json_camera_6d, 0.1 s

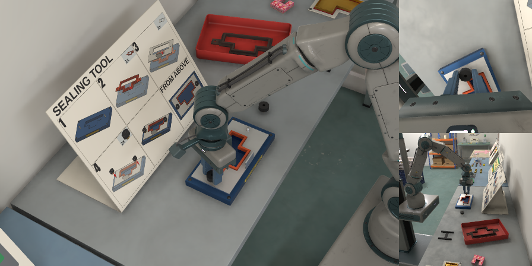R 29 94 1420, 2 65 76, -61 -59 53, 27. Base. Camera 1194, -3 -65 -76
{"arm": {"position": [0.029, 0.094, 1.420], "rotation": [-0.791, 0.475, -0.384, -0.611, -0.589, 0.529], "gripper": 0.027}, "base": [0.000, 0.000, 0.000]}

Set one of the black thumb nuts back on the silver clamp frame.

{"arm": {"position": [0.031, 0.096, 1.422], "rotation": [-0.991, 0.123, -0.061, -0.133, -0.749, 0.649], "gripper": 0.021}, "base": [0.000, 0.000, -0.001]}
